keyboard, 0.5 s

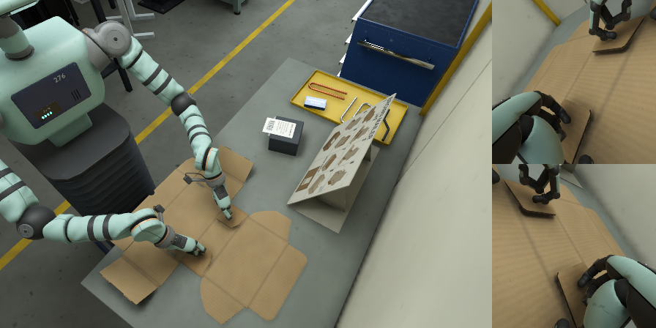R -169 944 338, 0 100 0, 98 0 -22, 29, tips 13 11 91, 13 69 91, 5 36 63. L -72 944 477, 0 100 0, -55 0 84, 30, tips 13 -10 91, 13 -69 91, 5 -37 62. Base. Camera 1773, 0 81 58, 100 -1 0

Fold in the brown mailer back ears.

R> a59 r46 w39 l1 x1 L> a39 r43 w31 e4 index 0 -1 1
